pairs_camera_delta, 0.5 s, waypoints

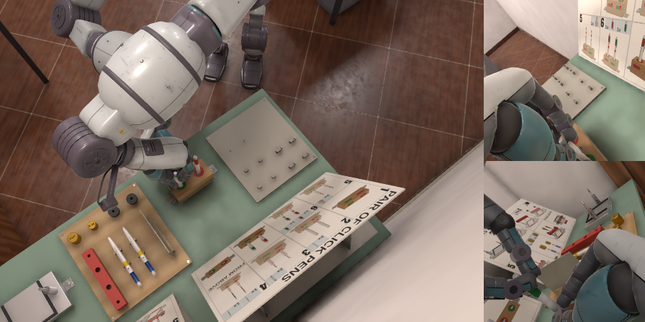R -156 42 1011, 59 81 -2, -80 57 -21, 0, tips 22 44 153, 24 69 155, 9 55 79. L -152 28 941, 0 34 94, -92 36 -13, 0, tips 21 -49 153, 34 -73 155, 9 -64 154. Base. Camera 1838, 0 -34 -94

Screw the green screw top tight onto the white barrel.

R: position x=+1 y=-1 z=+0 rotation rx=-0.1 ry=-0.1 rz=+0.0 grip=+1 thumb thumb_x=+1 thumb_y=+7 thumb_z=-2 index index_x=+1 index_y=-7 index_z=-2 middle middle_x=+0 middle_y=-1 middle_z=+1 | L: position x=+2 y=-4 z=+2 rotation rx=+0.1 ry=+19.6 rz=+54.0 thumb thumb_x=+1 thumb_y=-8 thumb_z=-3 index index_x=-1 index_y=+5 index_z=-2 middle middle_x=-1 middle_y=+4 middle_z=-2 | base forward=+0 left=+0 turn_left=+0.0
